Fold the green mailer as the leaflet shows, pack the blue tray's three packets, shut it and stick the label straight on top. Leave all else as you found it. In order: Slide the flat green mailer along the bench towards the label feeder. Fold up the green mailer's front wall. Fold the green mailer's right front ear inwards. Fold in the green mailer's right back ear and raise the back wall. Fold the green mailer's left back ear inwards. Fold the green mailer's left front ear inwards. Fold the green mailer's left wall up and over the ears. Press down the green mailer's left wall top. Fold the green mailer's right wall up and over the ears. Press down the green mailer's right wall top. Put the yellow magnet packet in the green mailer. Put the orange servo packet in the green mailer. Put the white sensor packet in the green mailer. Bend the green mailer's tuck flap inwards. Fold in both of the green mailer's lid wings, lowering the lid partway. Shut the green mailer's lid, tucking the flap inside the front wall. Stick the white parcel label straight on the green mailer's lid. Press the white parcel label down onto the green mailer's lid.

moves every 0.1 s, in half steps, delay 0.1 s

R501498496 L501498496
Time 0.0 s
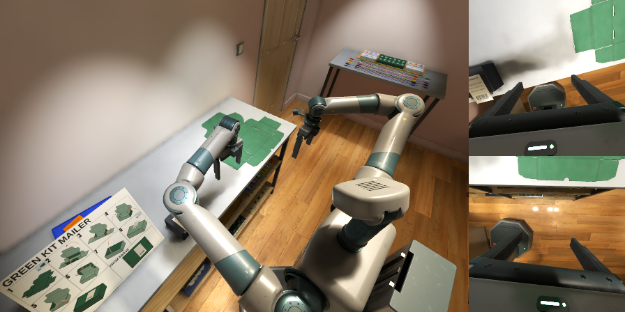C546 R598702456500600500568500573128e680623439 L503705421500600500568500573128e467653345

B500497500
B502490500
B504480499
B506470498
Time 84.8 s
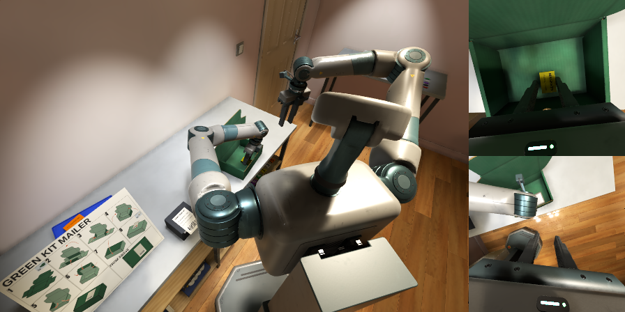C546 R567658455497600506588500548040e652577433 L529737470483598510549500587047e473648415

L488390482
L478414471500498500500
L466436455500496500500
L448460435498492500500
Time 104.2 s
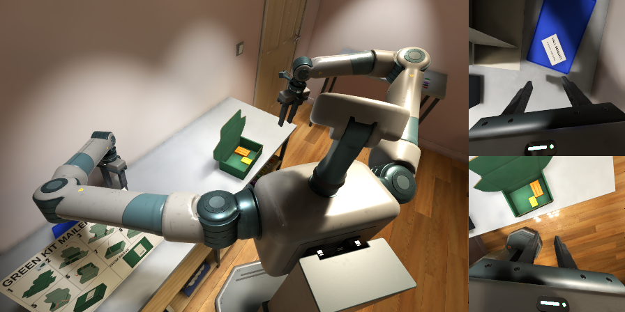C546 R567658455497600506588500548040e652578433 L370719396495598481404501529077e393631327

L420536405500464502500
L432544417500468502500
L455548444500478502500
L476542469500488502503
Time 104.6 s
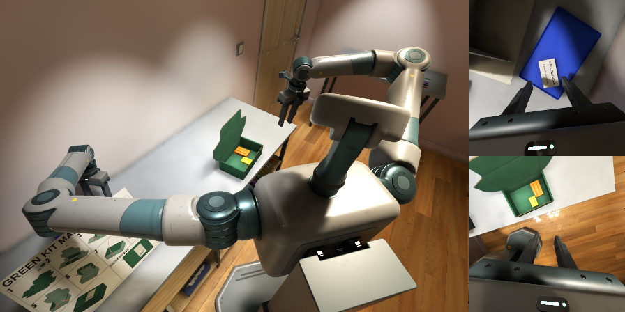C546 R567658455497600506588500548040e652578433 L358726382498598481401500510077e392632321

L491528489e503504508
hold
L502502498
hold
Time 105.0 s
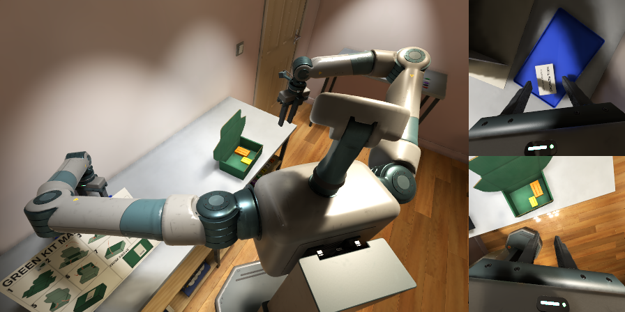C546 R567658455497600506588500548040e652578433 L356730380498598481400500508080e392633321

hold
hold
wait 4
L506496501
hold
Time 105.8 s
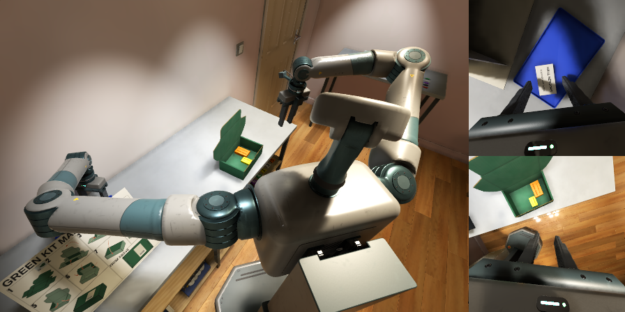C546 R567658455497600506588500548040e652578433 L356730380498598481400500509080e392633321

L506496501
hold
hold
hold
L504526497500500500497
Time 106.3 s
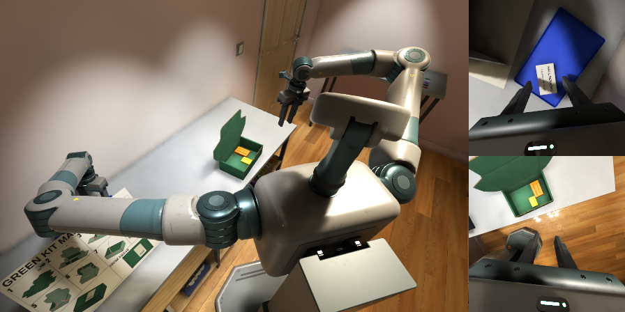C546 R567658455497600506588500548040e652578433 L357730381498598481400500509080e392633321

L506552497
L506570497
L503564496500500500497
L503542496
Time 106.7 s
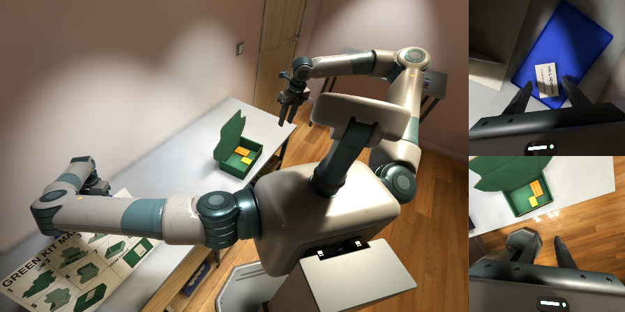C546 R567658455497600506588500548040e652578433 L357738381498598480400500508074e393635323

L503518496502500500497
hold
L502498498
hold
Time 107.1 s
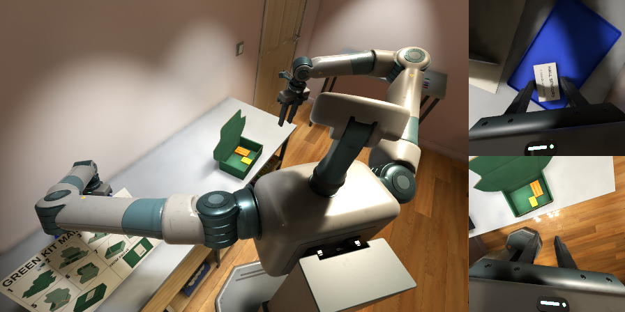C546 R567658455497600506588500548040e652578433 L358743380499598481400500509071e393637325

L502498500500500500497
hold
L502496498500500500497
hold
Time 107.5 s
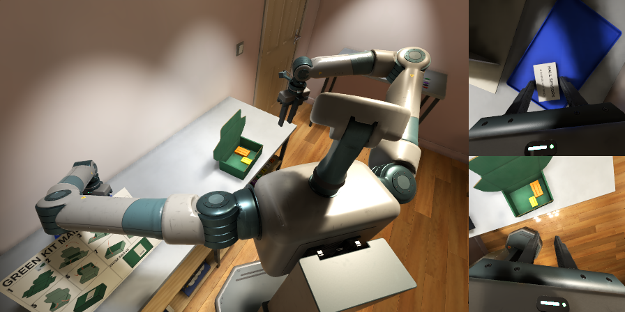C546 R567658455497600506588500548040e652578433 L357743380499598481400500509065e393638325

L502496498500500502497
hold
L502496498500500500497
hold
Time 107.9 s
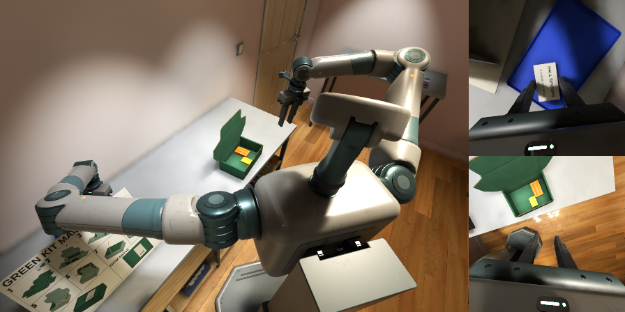C546 R567658455497600506588500548040e652578433 L357743380498598481400500508059e393637325

L502496498500500500497
hold
L502498498500500500497
hold
L502494498
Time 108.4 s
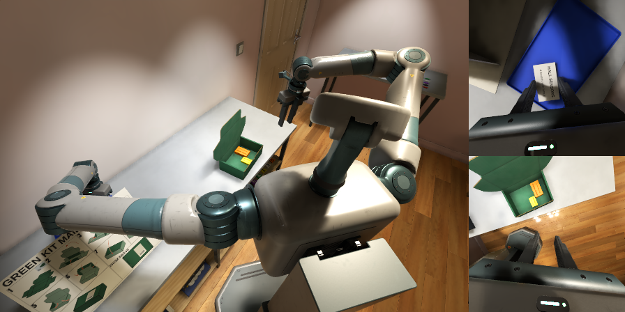C546 R567658455497600506588500548040e652578433 L357743380498598481400500509055e393637325

L502482498
L502464498
L502434498
L502414498
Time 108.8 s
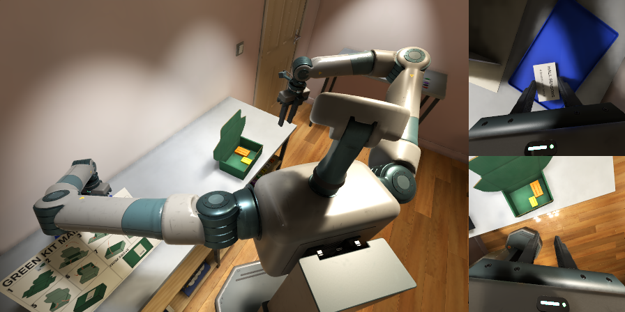C546 R567658455497600506588500548040e652578433 L357740380499598481400500509055e393637324

L502426498
hold
L504482499
hold
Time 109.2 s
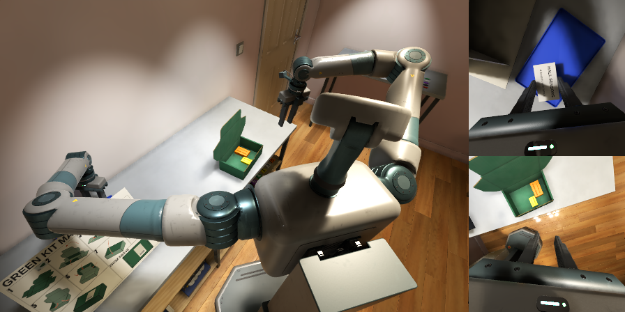C546 R567658455497600506588500548040e652578433 L357729380498598481400500509055e392633320

hold
hold
L527470526500512502500
L549444555500524502500
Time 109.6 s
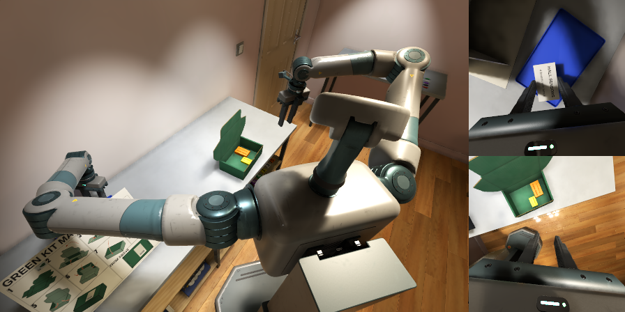C546 R567658455497600506588500548040e652578433 L358729380499598481400500509055e392632320

L570434582500534500500
L581442591500536500500e505488555
L589462592500536500500
L599478592500538500500
